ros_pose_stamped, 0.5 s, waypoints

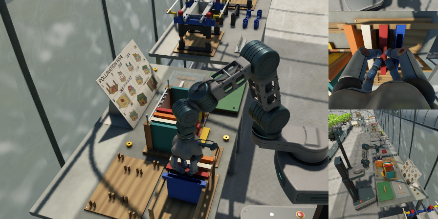R 524 125 136, 0 0 -100, 87 50 0, 19, tips 0 -18 159, 20 0 159, 0 20 159, -19 0 159. Base. Camera 485 931 1061, 10 -77 -62, -99 -7 -7
pose: {position: {x: 0.5243, y: 0.1250, z: 0.1357}, orientation: {x: 0.502, y: 0.865, z: 0.002, w: 0.001}}
gripper: {position: 0.0193}
thumb: {thumb_x: 0.0000, thumb_y: -0.0184, thumb_z: 0.1588}
index: {index_x: 0.0199, index_y: 0.0000, index_z: 0.1592}
middle: {middle_x: 0.0000, middle_y: 0.0200, middle_z: 0.1585}
ring: {ring_x: -0.0186, ring_y: 0.0000, ring_z: 0.1586}
base: {forward: 0.0000, left: 0.0000, turn_left: 0.000}

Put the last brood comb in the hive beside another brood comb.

pose: {position: {x: 0.5248, y: 0.1249, z: 0.1618}, orientation: {x: 0.499, y: 0.867, z: 0.001, w: 0.002}}
gripper: {position: 0.0043}
thumb: {thumb_x: 0.0000, thumb_y: 0.0135, thumb_z: 0.1382}
index: {index_x: -0.0250, index_y: 0.0000, index_z: 0.1250}
middle: {middle_x: 0.0000, middle_y: -0.0233, middle_z: 0.1255}
ring: {ring_x: 0.0245, ring_y: 0.0000, ring_z: 0.1256}
base: {forward: 0.0001, left: 0.0000, turn_left: 0.001}
